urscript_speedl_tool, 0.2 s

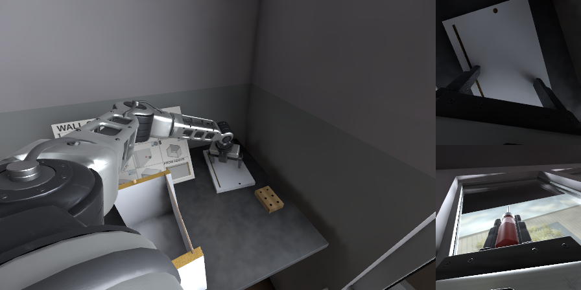R 364 184 -117, 36 -90 -24, 12 30 -95, 27. L 37 506 581, 9 94 33, 96 0 -27, 109. Base. Head 46 35. Camera 1338, 0 58 82, 100 0 0

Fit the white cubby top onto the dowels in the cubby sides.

speedl(in_tool([0.000, 0.000, 0.000, 0.00, 0.00, 0.00]), a=5) # right
rq_move(216) # right
speedl(in_tool([-0.137, -0.009, -0.045, -0.11, 0.02, 0.32]), a=5) # left
rq_move(0) # left
set_base([0.000, 0.000, 0.00])
set_head([0.00, 0.00])
